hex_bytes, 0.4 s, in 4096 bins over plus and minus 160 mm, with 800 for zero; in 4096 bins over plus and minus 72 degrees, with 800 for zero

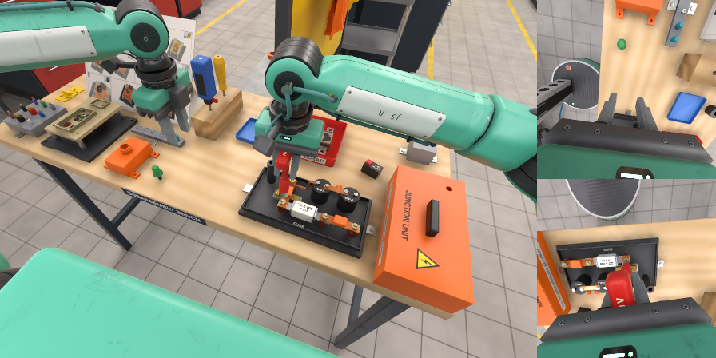R 35 392 347, -1 100 0, -96 -1 28, 21. L -196 372 441, 0 100 -1, 39 0 92, 34. Base. Camera 542, 0 77 64, 100 0 0

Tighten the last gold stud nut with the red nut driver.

7727DF76F8027FE2EEFFF800800800800800800B0B800800800
